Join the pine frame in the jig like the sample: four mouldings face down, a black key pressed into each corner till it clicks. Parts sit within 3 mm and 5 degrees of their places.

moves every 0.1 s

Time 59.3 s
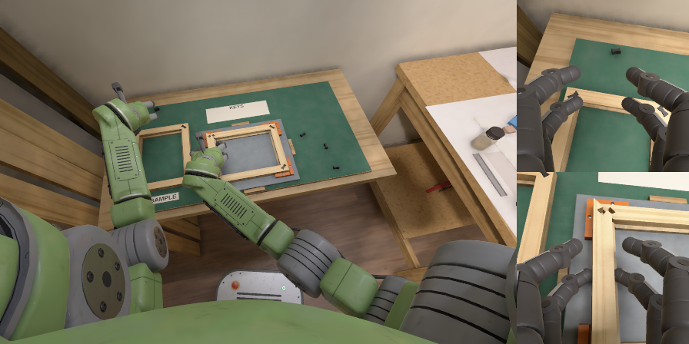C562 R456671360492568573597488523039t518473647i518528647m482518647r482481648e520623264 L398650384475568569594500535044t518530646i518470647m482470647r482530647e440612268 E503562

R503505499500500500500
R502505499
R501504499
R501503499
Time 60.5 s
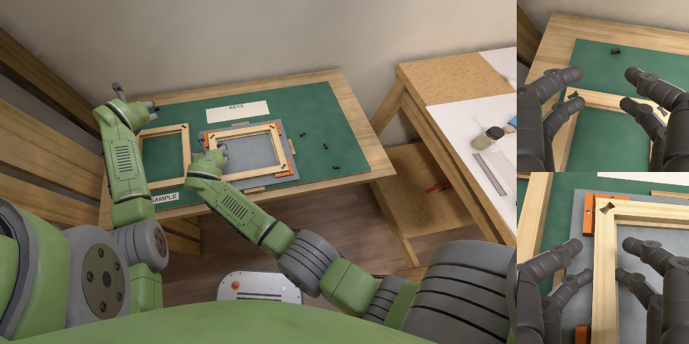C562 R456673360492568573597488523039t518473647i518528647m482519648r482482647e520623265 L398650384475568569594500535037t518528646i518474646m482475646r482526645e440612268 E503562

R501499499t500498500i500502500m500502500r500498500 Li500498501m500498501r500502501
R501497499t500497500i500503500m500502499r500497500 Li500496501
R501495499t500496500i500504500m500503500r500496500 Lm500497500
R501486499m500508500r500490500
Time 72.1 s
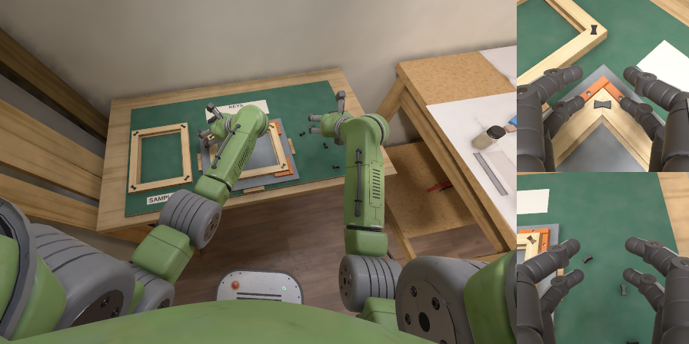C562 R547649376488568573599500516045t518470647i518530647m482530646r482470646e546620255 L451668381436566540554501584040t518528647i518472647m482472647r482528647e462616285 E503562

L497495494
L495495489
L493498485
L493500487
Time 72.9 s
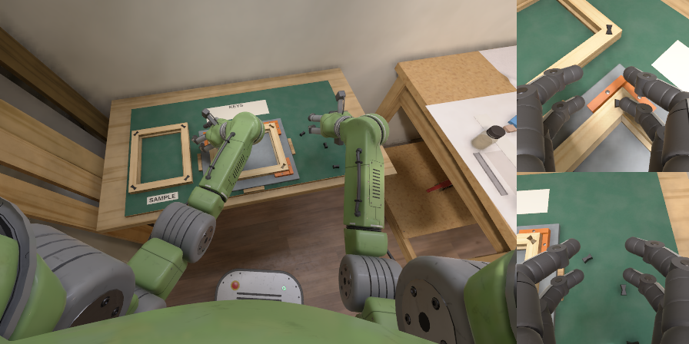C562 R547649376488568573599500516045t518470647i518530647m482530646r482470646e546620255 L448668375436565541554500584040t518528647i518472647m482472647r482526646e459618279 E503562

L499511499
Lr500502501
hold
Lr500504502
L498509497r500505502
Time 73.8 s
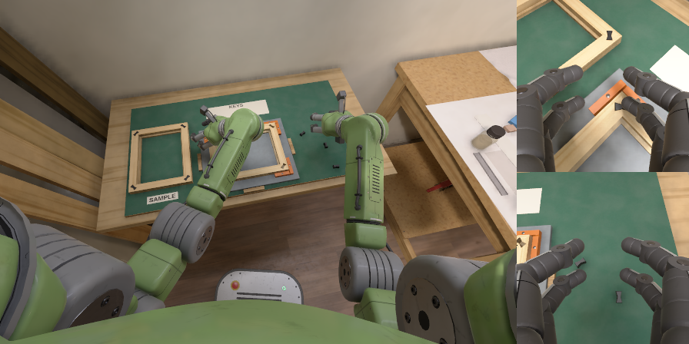C562 R551654381488568572599500516035t518475647i518526647m482526646r482474646e547621258 L447663375437566541554500584039t518528647i518472647m482472647r482530648e459617278 E503562

R522532496t500503499i500495499m500496499r500504500 L464467504r500499499
R518531483501501500500t500508498i500489497m500489497r500510498 L451474504500501500500r500497499
R511522478t500501500i500498500m500499500r500501500 L445482505
R505512484t500498501i500502501m500502501 L442487507500501500500e484495501
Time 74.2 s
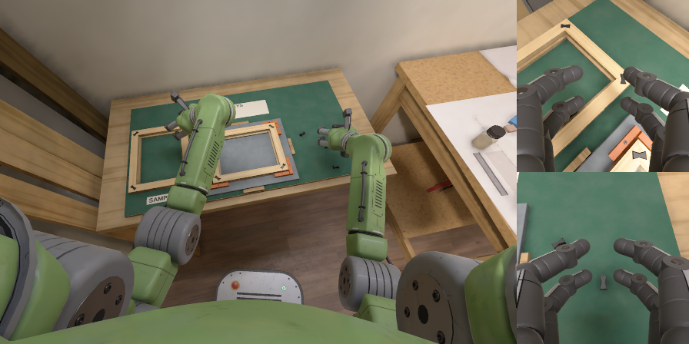C562 R557665375489567573599501515025t518479646i518520646m482520645r482479645e547624254 L427654378437566541555500584039t518528647i518472647m482472647r482528647e453615277 E503562

Rt500496501 L441490508499501499500
Rr500498501 L442491509499502499500
L445492508
L452492506
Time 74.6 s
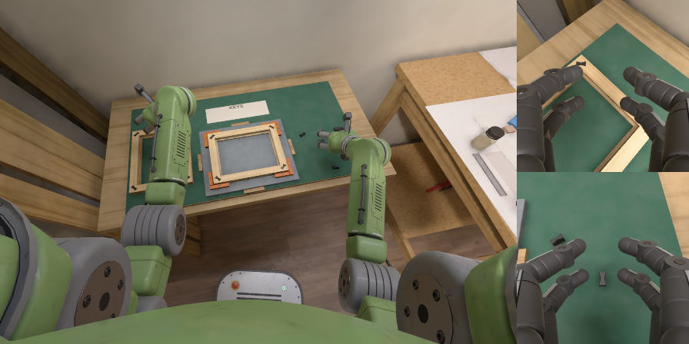C562 R557667374489567573599500515032t518476647i518523647m482524646r482476647e548625253 L404651381439568541556501583039t518528647i518472647m482472647r482528647e446614278 E503562

L462493504500501500500
L479495501
L493497499
hold
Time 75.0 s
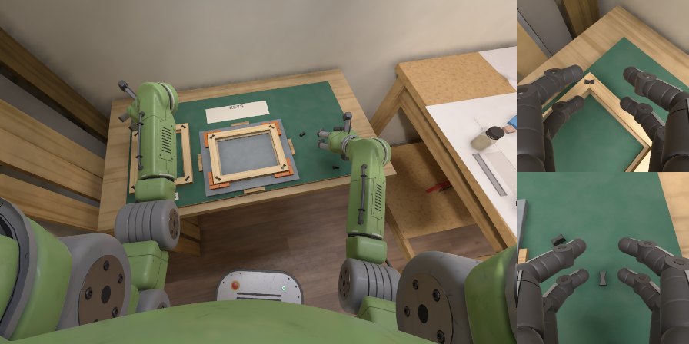C562 R558667374489567573599500515032t518476647i518524647m482524646r482476647e548625253 L396650383440568542557501582039t518528647i518472647m482472647r482528647e443614280 E503562

hold
hold
hold
hold
R499500499
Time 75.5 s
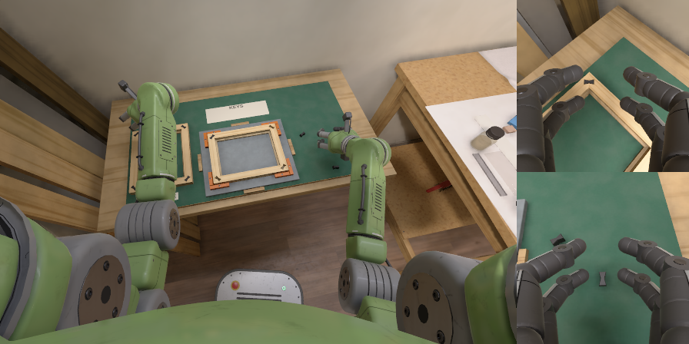C562 R557667374489567573599500515032t518476647i518524647m482524646r482476647e548625253 L397650383439568542557501582039t518528647i518472647m482472647r482528647e443614280 E503562

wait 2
R500499499
hold
R500503499t500505500i500495500m500495500r500505500
R500510500
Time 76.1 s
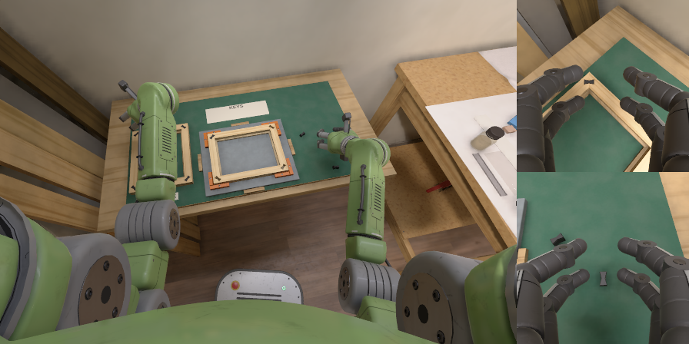C562 R557668375489567573599500515028t518478647i518522647m482522647r482478647e548625253 L397650383439568542557501582039t518528647i518472647m482472647r482528647e443614280 E503562

R500515500r500505500
R500516500t500505498i500491497m500492497r500509497
R500514499t500501500i500499500m500499500r500501500
R500511498
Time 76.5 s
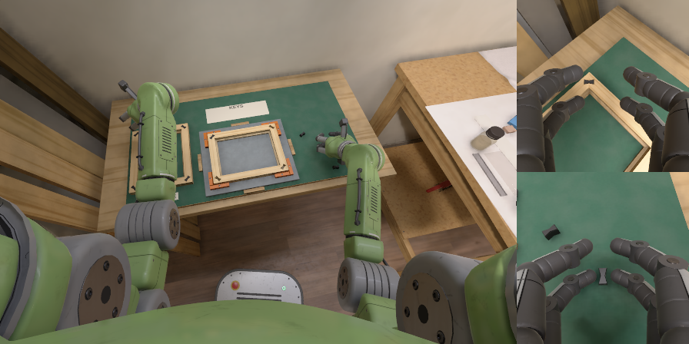C562 R557674375489567573599500515018t518483646i518516646m482517645r482484646e548627253 L397650383439568542557501582039t518528647i518472647m482472647r482528647e443614280 E503562

R500505499501500500500
hold
R500500499
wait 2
Rm500491499r500509499
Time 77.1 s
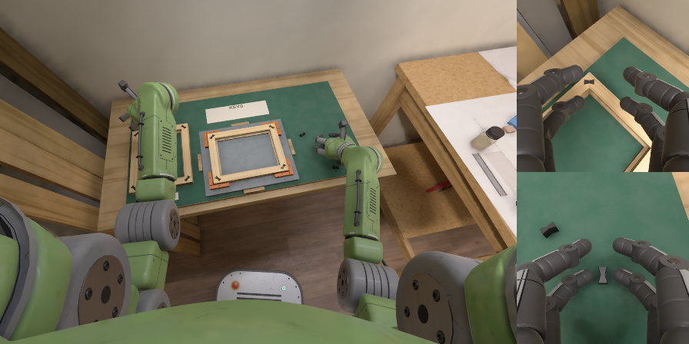C562 R557675375489567574599500515021t518482646i518518647m482518646r482482647e548627253 L397650383439568542557501582039t518528647i518472647m482472647r482528647e443614280 E503562

hold
Rm500491499r500509499
Rm500491498r500509498
Rm500492498r500508498
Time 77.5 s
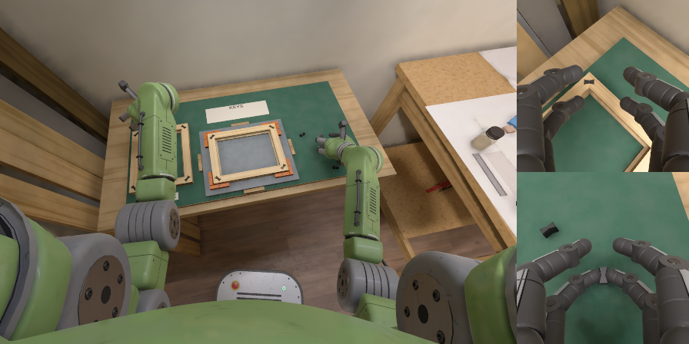C562 R557675375489567574599500515021t518482646i518518647m482510646r482490646e548627253 L397650383439568542557501582039t518528647i518472647m482472647r482528647e443614280 E503562

Rm500490497r500511497
Rm500489497r500512496
Rm500488495r500513494
Rm500487494r500513494
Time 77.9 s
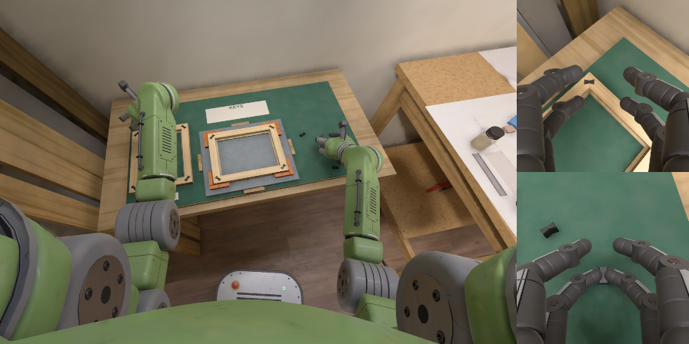C562 R557675375489567574599500515021t518482646i518518647m482509646r482491646e548627253 L397650383439568542557501582039t518528647i518472647m482472647r482528647e443614280 E503562

hold
Rm500487494r500513494
hold
R500497499
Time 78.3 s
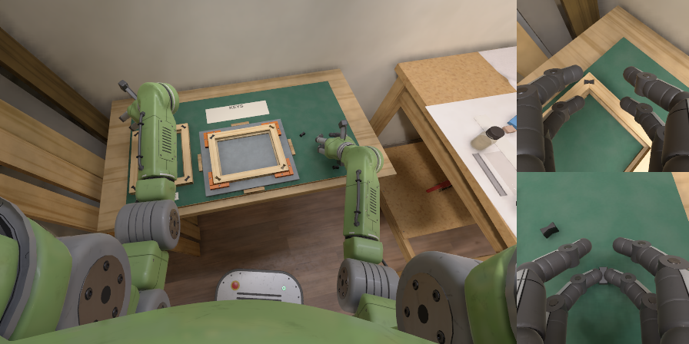C562 R557675375489567574599500515021t518482646i518518647m482508646r482491646e548627253 L397650383439568542557501582039t518528647i518472647m482472647r482528647e443614280 E503562

R500485499
R498472500500499500500
R487465504500493500500
R473468508500486500500
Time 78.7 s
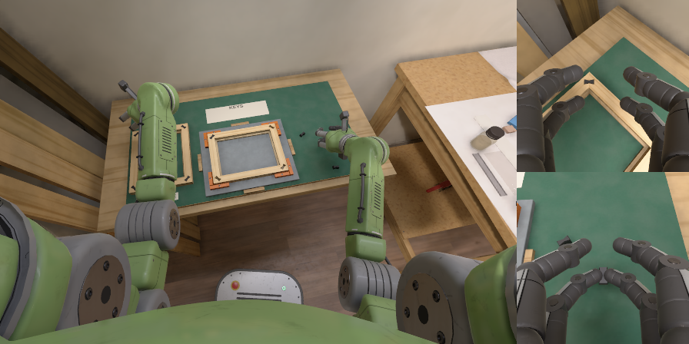C562 R554665376484567573598500521021t518482646i518518647m482508646r482492646e548625254 L397650383439568542557501582039t518528647i518472647m482472647r482528647e443614280 E503562

R458479514500478500500
R448492518500472500500e503499532 Le500499501
R443499520500470501500
R443500519500469501500
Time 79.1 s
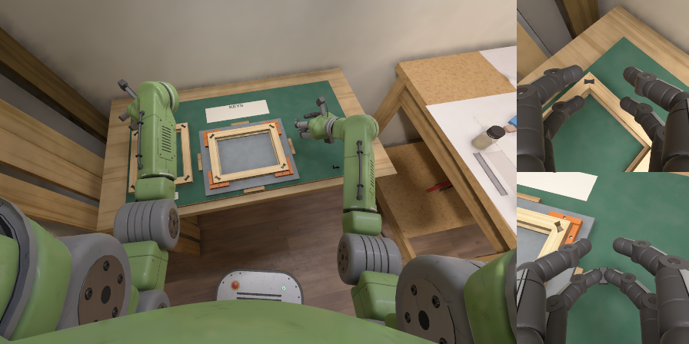C562 R532661383459567562583500555021t518482646i518518647m482508646r482492646e548623265 L397649383439568542557501582039t518528647i518472647m482472647r482528647e443613280 E503562

R446503518500470500500
R450508516500473500500
R459509512500478501500
R470509509500484501500
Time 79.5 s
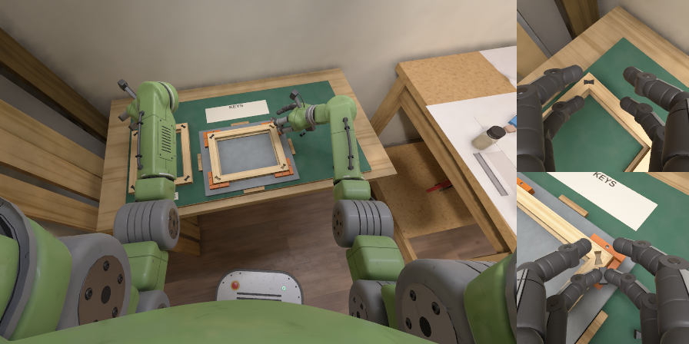C562 R512664389440567544559500581021t518482646i518518647m482508646r482492646e547619282 L397649382439568542557501582039t518528647i518472647m482472647r482528647e443613279 E503562

R484506504500491500500
hold
L500499498
hold
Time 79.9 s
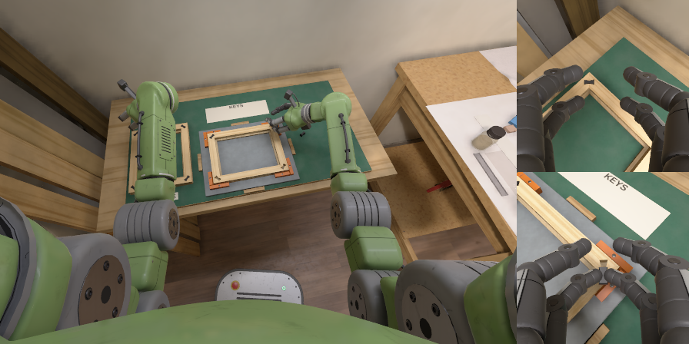C562 R510665389438567541555500584021t518482646i518518647m482508646r482492646e547618287 L396649382439568542557501582039t518528647i518472647m482472647r482528647e443613279 E503562

hold
hold
R497500502501499500500
R494501504
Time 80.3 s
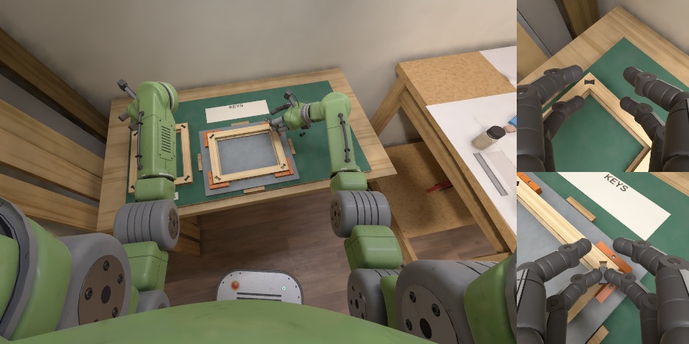C562 R509665390437567541554500584021t518482646i518518647m482508646r482492646e547618287 L396649382439568542557501582039t518528647i518472647m482472647r482528647e443613280 E503562

R492501504
R493501503
R496502502
R499503500
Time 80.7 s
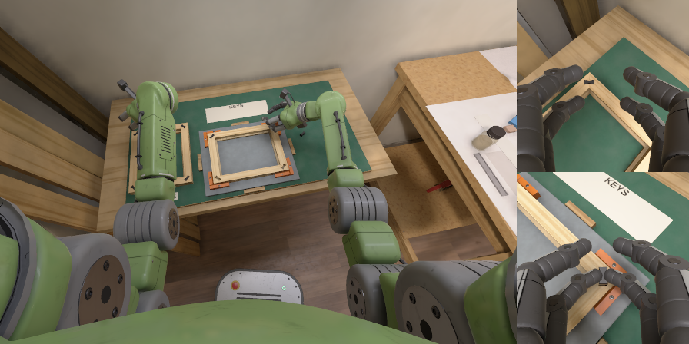C562 R507666392437567541554500584021t518482646i518518647m482508646r482492646e546617289 L396649382439568542557501582039t518528647i518472647m482472647r482528647e443613279 E503562

hold
hold
R501500499
hold
hold
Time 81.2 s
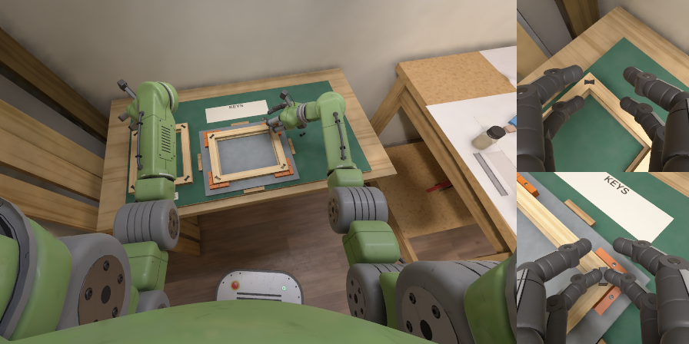C562 R507667392437567541554500584021t518482646i518518647m482508646r482492646e546618289 L396649382439568542557501582039t518528647i518472647m482472647r482528647e443613279 E503562

R500500498500500499500
hold
R500501498
R500501499
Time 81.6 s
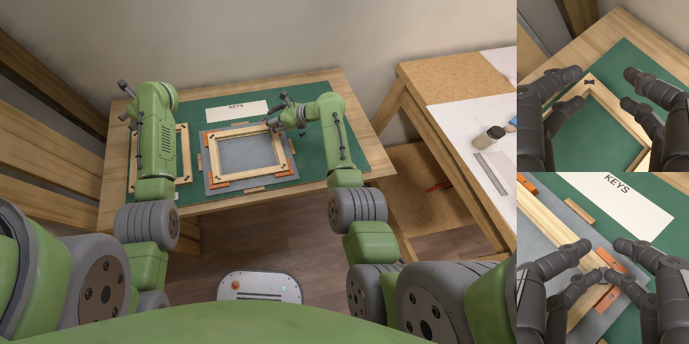C562 R507667392438567541554499584021t518482646i518518647m482508646r482492646e545618289 L396649382439568542557501582039t518528647i518472647m482472647r482528647e443613279 E503562

R500502499
hold
hold
hold
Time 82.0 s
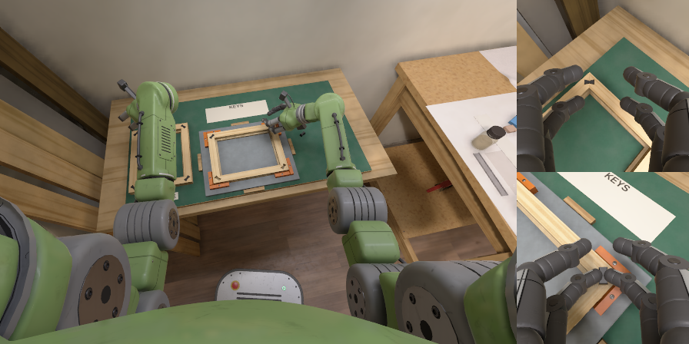C562 R506668392438567541554499584021t518482646i518518647m482508646r482492646e545618289 L396649382439568542557501582039t518528647i518472647m482472647r482528647e443613279 E503562

hold
hold
R501499498
hold
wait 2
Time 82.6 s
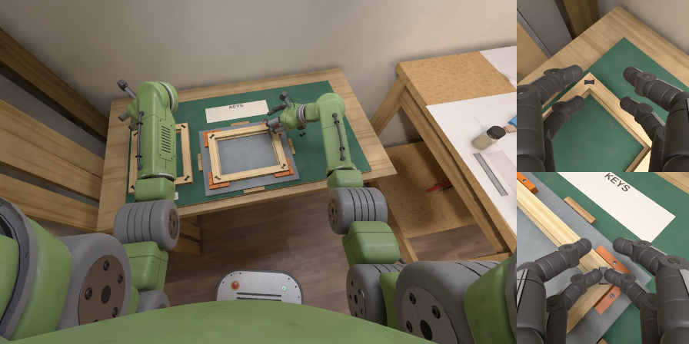C562 R507668392438567541554499584021t518482646i518518647m482508646r482492646e546618289 L396649382439568542557501582039t518528647i518472647m482472647r482528647e443613279 E503562

Rm500498499r500502499
Rm500499500r500501500
Rt500499500i500501500m500501500r500499500
Rt500498500i500502500m500501500r500499500
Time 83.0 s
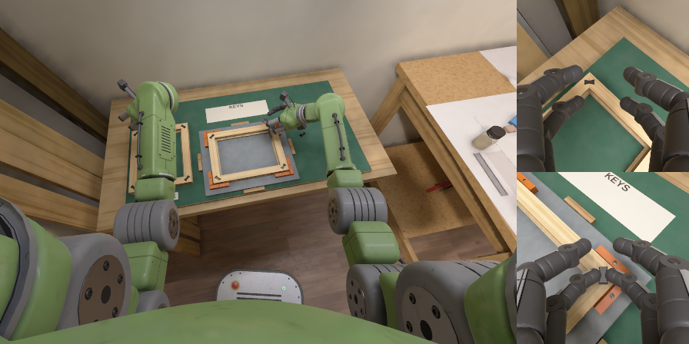C562 R507668392438567541554499584021t518481647i518518647m482510647r482490647e545618289 L396649382439568542557501582039t518528647i518472647m482472647r482528647e443613279 E503562

Rt500497500i500503500m500502499r500498499
Rt500496500i500504500m500503500r500498500
Rm500509500r500491500
Rt500499500i500501500m500510500r500490500
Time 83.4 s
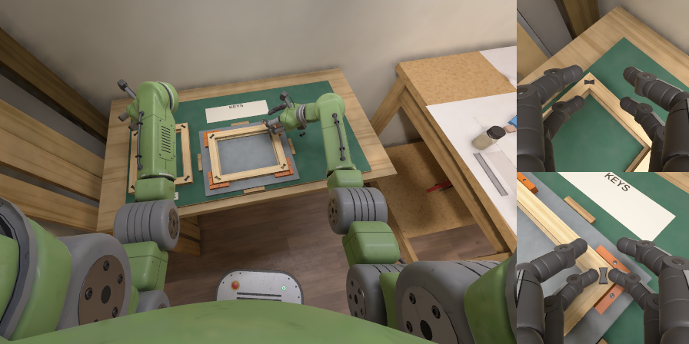C562 R507668392438567541554499584029t518477647i518522647m482515646r482485647e546618289 L396649382439568542557501582039t518528647i518472647m482472647r482528647e443613279 E503562

Rt500501500m500508500
hold
hold
R500499499
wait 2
R499496497
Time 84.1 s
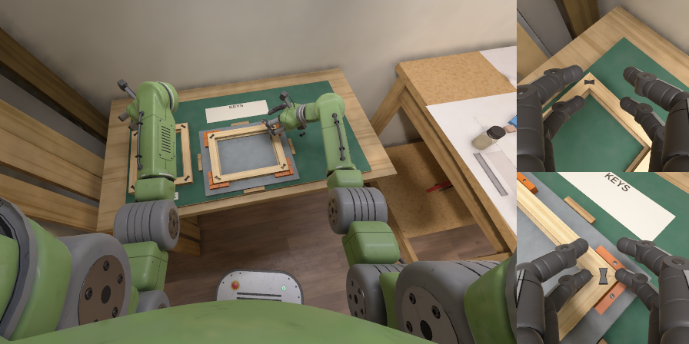C562 R507668392438567541554499584028t518478647i518522647m482521646r482479646e545618289 L396649382439568542557501582039t518528647i518472647m482472647r482528647e443613279 E503562

R498493495
R497494491
R495497488
R495499489
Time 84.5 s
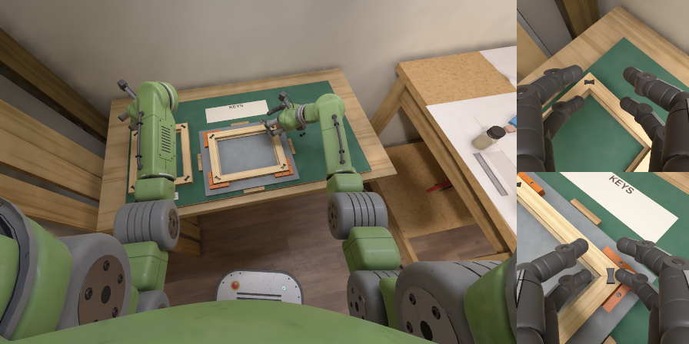C562 R505666389438567541554499584028t518478647i518522647m482521646r482479646e545619286 L396649382439568542557501582039t518528647i518472647m482472647r482528647e443613279 E503562

R497501492499500501500
R499506496
R500512499
R499512500
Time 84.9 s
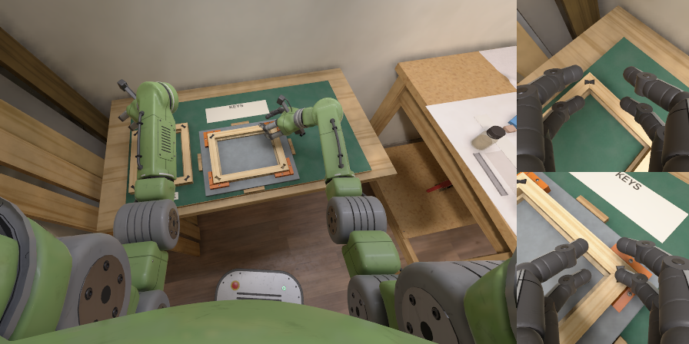C562 R504668387438567540554500584028t518478647i518522647m482520646r482479646e545619285 L396649382439568542557501582039t518528647i518472647m482472647r482528647e443613280 E503562

R499512499m500502501
R499511497
R499511497m500505503
hold
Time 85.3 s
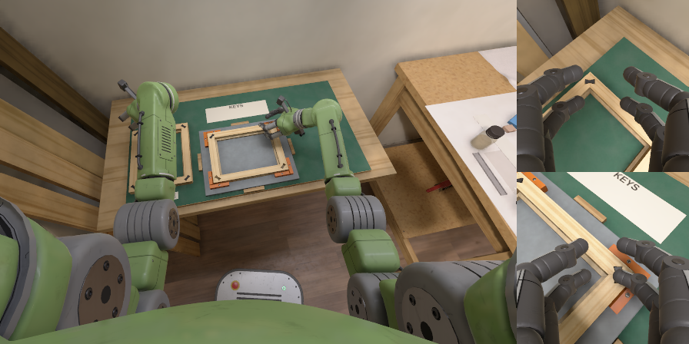C562 R504669389438566541555499584028t518478647i518522647m482518644r482479646e545620286 L396649383439568542557501582039t518528647i518472647m482472647r482528647e443613281 E503562

Rm500506504
R499509497t500497500i500503500m500510504r500497500
R499498497t500493500i500507500m500517504r500492500
R501485497t500493500m500519504
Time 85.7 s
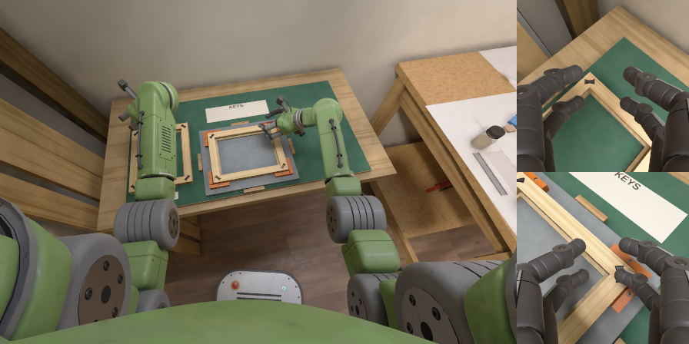C562 R504668388438567540554500584036t518474647i518526647m482525647r482475646e545619286 L396649383439568542557501582039t518528647i518472647m482472647r482528647e443613280 E503562

R513477499499503500500m500519503
R527475500500506500500m500504500
R540485497499509499500m500496498
R547493497499510499500m500493498
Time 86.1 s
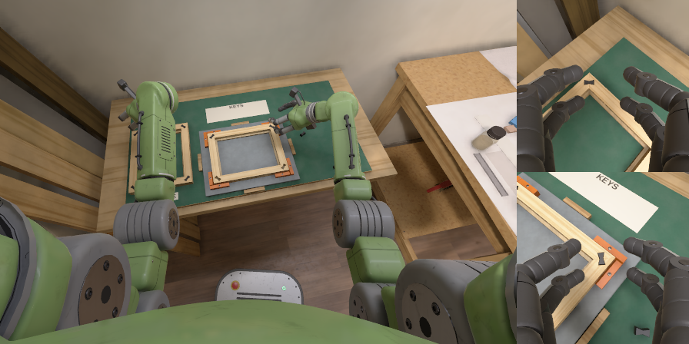C562 R516660387443568545562500578042t518471647i518529647m482533647r482471646e547618282 L397649382439568542557501582039t518528647i518472647m482472647r482528647e443613279 E503562

R549503498499511499500
R546508500499511499500m500497500
R537513500499509499500
R527514500500506499500m500499500
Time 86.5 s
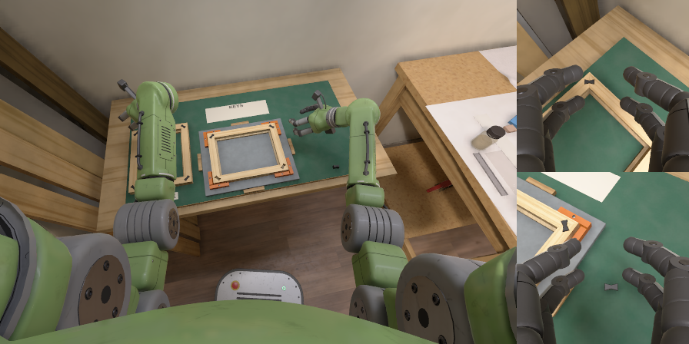C562 R533664388450569552572501569042t518471647i518529647m482529647r482471646e551619279 L396649382439568542557501582039t518528647i518472647m482472647r482528647e443613280 E503562

R514510499500503499500
hold
hold
hold
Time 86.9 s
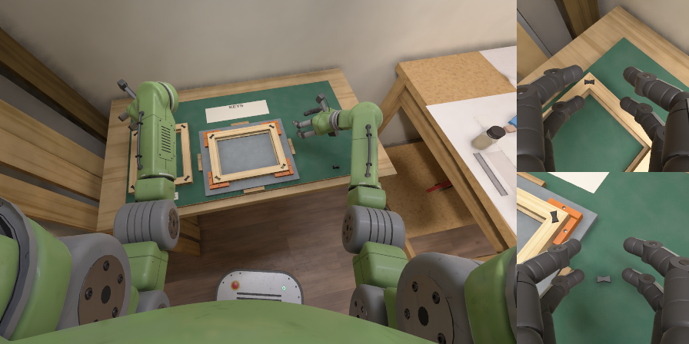C562 R536666388451570553573500568042t518471647i518529647m482529647r482471646e552620279 L396649382439568542557501582039t518528647i518472647m482472647r482528647e443613280 E503562

R500499499
R500500499t500503500i500497500m500497500r500502500
R500507499i500495499m500496499r500504499
R500514499500501500500t500511497i500483495m500484495r500516496
R500517499t500502500i500498500m500497500r500503500
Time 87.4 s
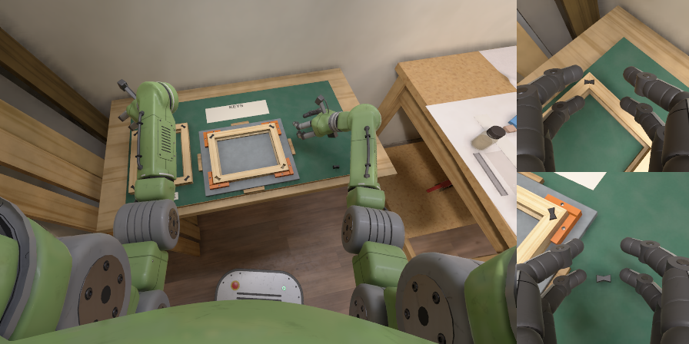C562 R536669388451570553574500568032t518475646i518523646m482524645r482476645e552621279 L396649382439568542557501582039t518528647i518472647m482472647r482528647e443613280 E503562

R500515499t500507498i500491498m500490498r500509498
R500512499t500497501i500506502m500506502r500495502
R500509499
Rm500506502
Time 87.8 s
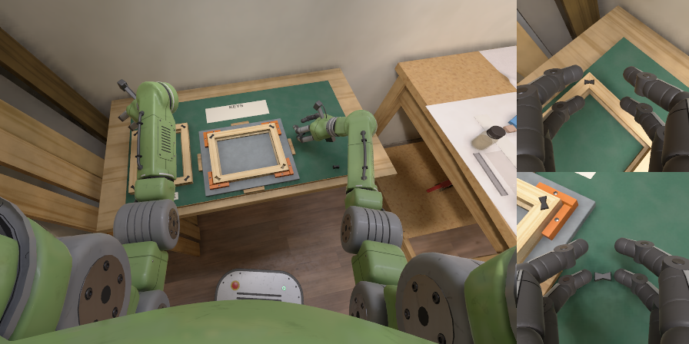C562 R536674388452570553574500567028t518477646i518521646m482522646r482478646e552622279 L396649382439568542557501582039t518528647i518472647m482472647r482528647e443613280 E503562

Rt500498501
hold
hold
Rm500492500r500508500
hold
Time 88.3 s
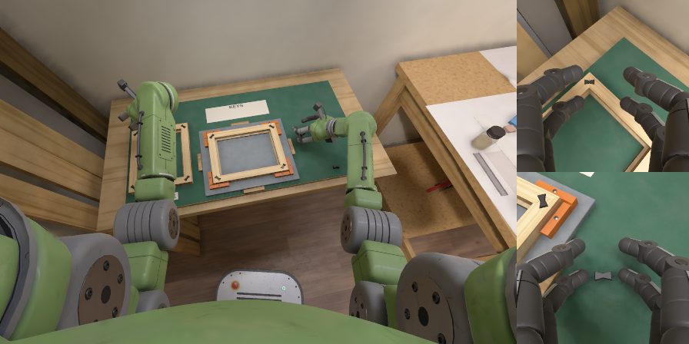C562 R536675388452570553574500567033t518475647i518524646m482524647r482477646e552622279 L396649382439568542557501582039t518528647i518472647m482472647r482528647e443613280 E503562

Rm500491500r500508500
Rr500505500
hold
Rm500496499r500504500
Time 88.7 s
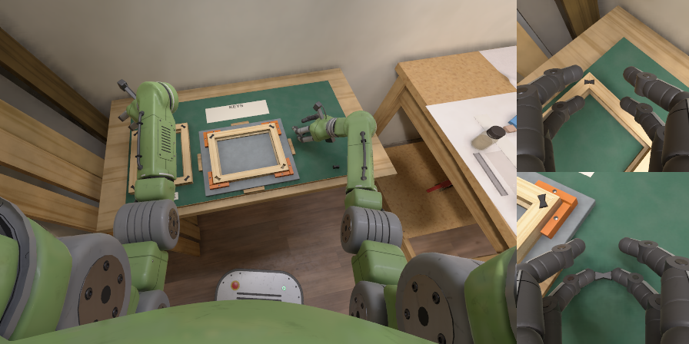C562 R536674388452570553574500567033t518475647i518524646m482517647r482483647e552622279 L396649382439568542557501582039t518528647i518472647m482472647r482528647e443613280 E503562

Rm500494499r500505500
Rm500493498r500507499
Rm500492497r500508498
R500500499m500491496r500509497
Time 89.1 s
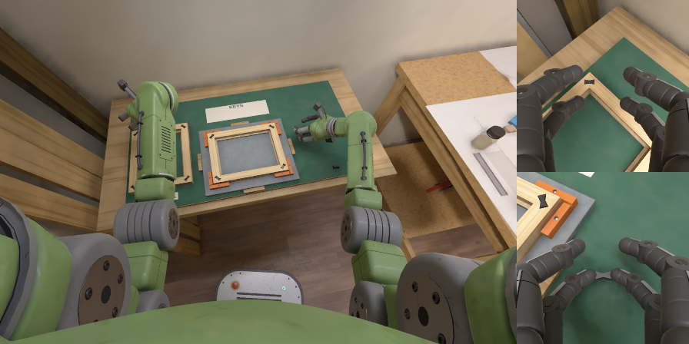C562 R536674388452570553574500567033t518475647i518524646m482516647r482484648e552622279 L396649382439568542557501582039t518528647i518472647m482472647r482528647e443613280 E503562

Rm500490496r500509496
hold
R500498499
R500486499
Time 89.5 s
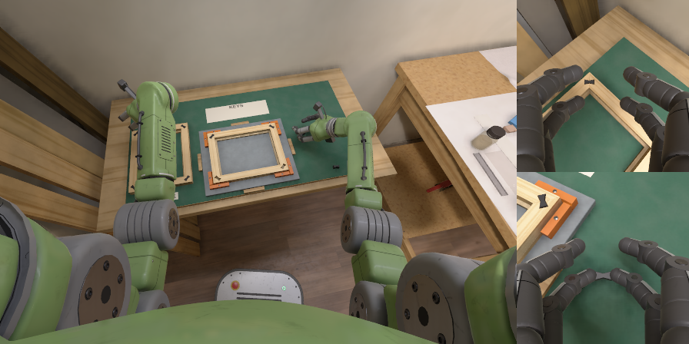C562 R536674388452570553574500567033t518475647i518524646m482515647r482485647e552622279 L396649382439568542557501582039t518528647i518472647m482472647r482528647e443613280 E503562

R500472497500499500500
R496465489500498500500
R491467477500496500500
R484479464500493500500
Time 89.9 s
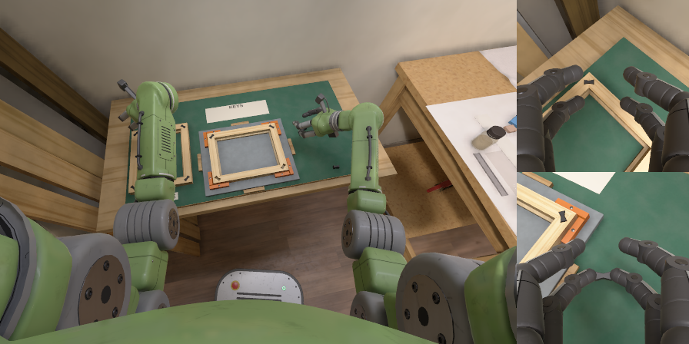C562 R534662383451570552572500569033t518475647i518524646m482515647r482485647e551620274 L396649382439568542557501582039t518528647i518472647m482472647r482528647e443613279 E503562

R480491456500491501500
R478499452500490501500
R479501451500490501500
R479505451500490501500
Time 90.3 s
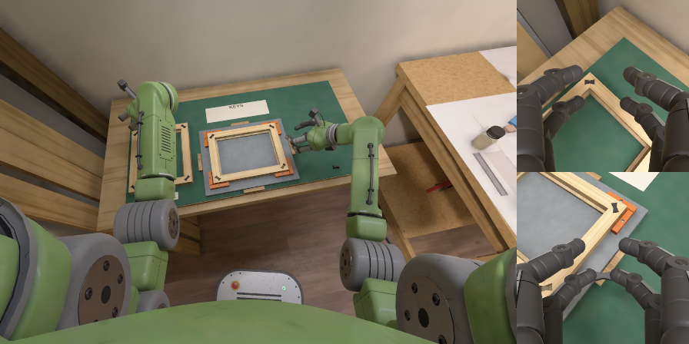C562 R526660365444569546563500578033t518475647i518524646m482515647r482485647e548621260 L396649383439568542557501582039t518528647i518472647m482472647r482528647e443613280 E503562

R479508453499490501500
R482510461499492500500
R487510470500494500500
R493507482500496501500
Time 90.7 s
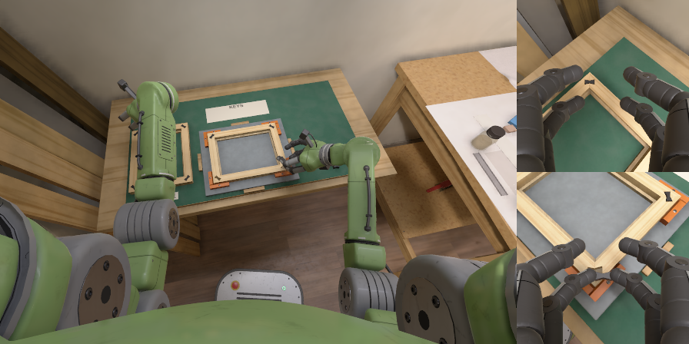C562 R519664349440570539555500584033t518475647i518524646m482515647r482485647e546622248 L396649383439568542557501582039t518528647i518472647m482472647r482528647e443613280 E503562

hold
hold
hold
hold
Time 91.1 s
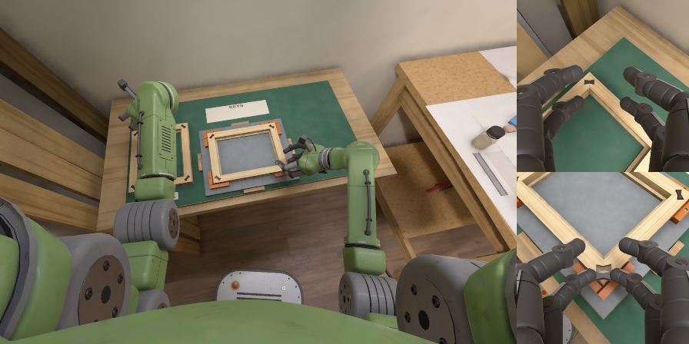C562 R518665348439569538553501585033t518475647i518524646m482515647r482485647e546622247 L396649383439568542557501582039t518528647i518472647m482472647r482528647e443613280 E503562

hold
R497501501
R494502503500501500500
R493503504
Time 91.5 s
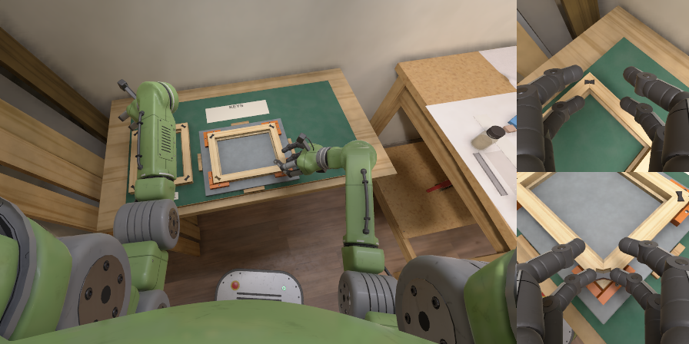C562 R516665349439569538554501584033t518475647i518524646m482515647r482485647e546623248 L396649383439568542557501582039t518528647i518472647m482472647r482528647e443613280 E503562

R494503503500501500500
R496503501
R499503499
R500502499
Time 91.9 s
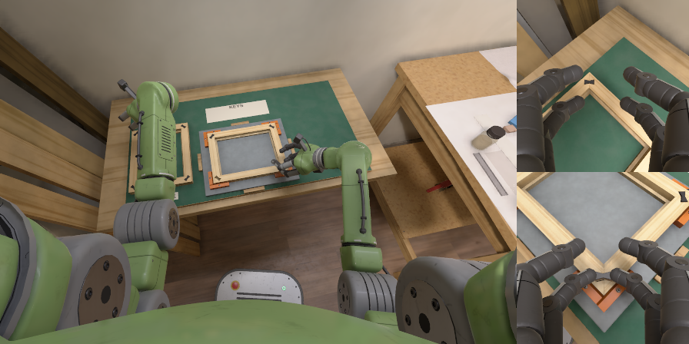C562 R515667349439569539554501584033t518475647i518524646m482515647r482485647e546623248 L396649383439568542557501582039t518528647i518472647m482472647r482528647e443613280 E503562

hold
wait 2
R500501499
R500502499501501500500
R500503499
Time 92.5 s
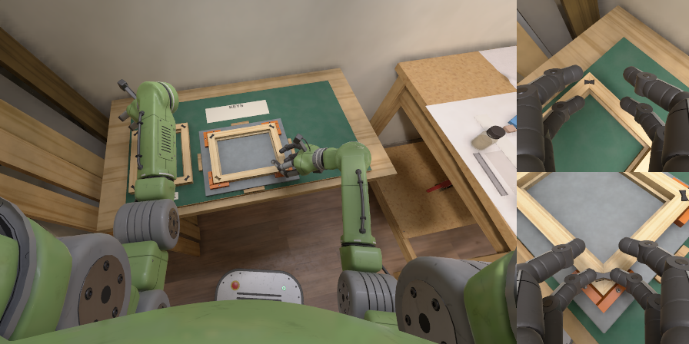C562 R515667350439569539555500584033t518475647i518524646m482515647r482485647e546623248 L396649383439568542557501582039t518528647i518472647m482472647r482528647e443613280 E503562

hold
R501501499
hold
R500500499
